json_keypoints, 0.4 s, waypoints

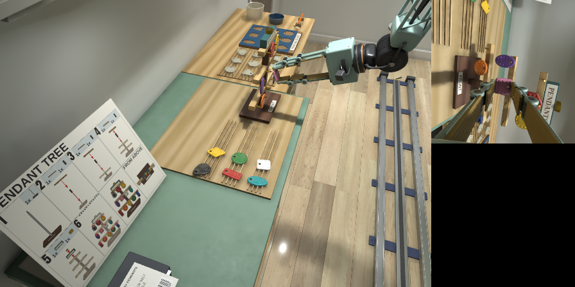R 840 -333 1051, 90 17 -40, 40 7 91, 43. Base. Camera 479 644 1656, 40 -61 -68, -84 -55 0
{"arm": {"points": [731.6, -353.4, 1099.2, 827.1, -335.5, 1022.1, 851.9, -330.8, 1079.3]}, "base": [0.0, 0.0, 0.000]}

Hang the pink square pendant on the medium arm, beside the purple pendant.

{"arm": {"points": [736.5, -350.9, 1097.9, 832.7, -332.6, 1022.7, 855.8, -328.3, 1075.6]}, "base": [0.0, -0.2, 0.000]}
